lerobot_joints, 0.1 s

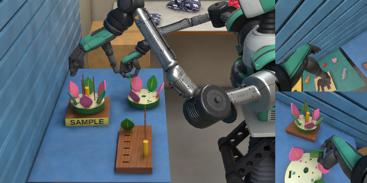R joints 65 80 -83 78 107 -35 -4, 501 -486 918, -3 25 -97, 100 -7 -5, 0, tips 17 36 106, 19 53 109, 6 45 63, -10 43 56, -22 41 51. L joints 91 41 -44 86 60 -104 30, 556 246 1306, 1 0 -100, -100 0 -1, 96, tips 15 12 123, 21 -106 124, 4 -106 125, -13 -107 122, -28 -104 102. Torso joints 335. Base. Camera 396 1381 1831, 3 -88 -47, -100 -3 -1
{"right_j1.pos": 65.4, "right_j2.pos": 79.9, "right_j3.pos": -83.4, "right_j4.pos": 78.3, "right_j5.pos": 107.2, "right_j6.pos": -35.2, "right_j7.pos": -3.7, "right_grip.pos": 0, "right_thumb_x.pos": 17.2, "right_thumb_y.pos": 36.2, "right_thumb_z.pos": 106.1, "right_index_x.pos": 19.1, "right_index_y.pos": 52.6, "right_index_z.pos": 108.5, "right_middle_x.pos": 6.2, "right_middle_y.pos": 44.7, "right_middle_z.pos": 62.8, "right_ring_x.pos": -9.7, "right_ring_y.pos": 43.1, "right_ring_z.pos": 55.7, "right_little_x.pos": -21.7, "right_little_y.pos": 41.4, "right_little_z.pos": 51.2, "left_j1.pos": 90.7, "left_j2.pos": 41.1, "left_j3.pos": -43.6, "left_j4.pos": 86.4, "left_j5.pos": 59.5, "left_j6.pos": -104.0, "left_j7.pos": 29.5, "left_grip.pos": 100, "left_thumb_x.pos": 15.1, "left_thumb_y.pos": 12.0, "left_thumb_z.pos": 123.1, "left_index_x.pos": 21.1, "left_index_y.pos": -105.7, "left_index_z.pos": 124.2, "left_middle_x.pos": 4.0, "left_middle_y.pos": -106.2, "left_middle_z.pos": 125.3, "left_ring_x.pos": -12.5, "left_ring_y.pos": -106.9, "left_ring_z.pos": 121.5, "left_little_x.pos": -28.1, "left_little_y.pos": -104.4, "left_little_z.pos": 102.2, "t1.pos": 334.5, "forward.pos": 0.0, "left.pos": 0.0, "turn_left.pos": 0.0}

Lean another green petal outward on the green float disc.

{"right_j1.pos": 64.9, "right_j2.pos": 79.8, "right_j3.pos": -83.6, "right_j4.pos": 78.2, "right_j5.pos": 107.1, "right_j6.pos": -34.3, "right_j7.pos": -3.3, "right_grip.pos": 0, "right_thumb_x.pos": 19.9, "right_thumb_y.pos": 51.3, "right_thumb_z.pos": 97.1, "right_index_x.pos": 22.9, "right_index_y.pos": 35.8, "right_index_z.pos": 94.6, "right_middle_x.pos": 6.2, "right_middle_y.pos": 44.7, "right_middle_z.pos": 62.8, "right_ring_x.pos": -9.9, "right_ring_y.pos": 42.4, "right_ring_z.pos": 56.1, "right_little_x.pos": -21.4, "right_little_y.pos": 41.4, "right_little_z.pos": 51.2, "left_j1.pos": 90.7, "left_j2.pos": 41.1, "left_j3.pos": -43.6, "left_j4.pos": 86.4, "left_j5.pos": 59.5, "left_j6.pos": -104.0, "left_j7.pos": 29.5, "left_grip.pos": 100, "left_thumb_x.pos": 15.1, "left_thumb_y.pos": 12.0, "left_thumb_z.pos": 123.1, "left_index_x.pos": 21.1, "left_index_y.pos": -105.7, "left_index_z.pos": 124.2, "left_middle_x.pos": 4.0, "left_middle_y.pos": -106.2, "left_middle_z.pos": 125.3, "left_ring_x.pos": -12.5, "left_ring_y.pos": -106.9, "left_ring_z.pos": 121.5, "left_little_x.pos": -28.1, "left_little_y.pos": -104.4, "left_little_z.pos": 102.2, "t1.pos": 334.5, "forward.pos": 0.0, "left.pos": 0.0, "turn_left.pos": 0.0}
